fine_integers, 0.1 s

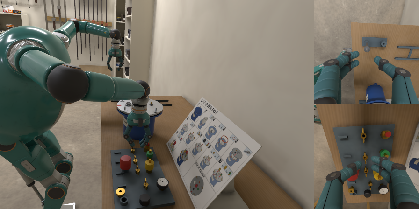R 439 -330 101, 1 0 -100, 100 0 1, 21, tips 0 -19 145, 12 19 147, -12 19 147. L 395 423 248, 1 0 -100, 100 -1 1, 34, tips 0 26 145, 12 -25 147, -12 -25 146. Base. Camera 296 -1024 561, 27 89 -37, 96 -26 9
43887,-33039,10098,22212,22111,63,2092,0,-1946,14509,1152,1858,14668,-1151,1854,14680,39519,42339,24845,22336,22016,94,3416,0,2611,14541,1151,-2523,14680,-1151,-2505,14611,0,0,0

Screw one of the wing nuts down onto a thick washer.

43153,-34116,7598,22183,22139,85,2101,0,-1928,14505,1151,1815,14661,-1152,1906,14677,39520,42340,24845,22342,22021,99,3397,0,2576,14551,1152,-2544,14607,-1151,-2542,14620,-1,0,0
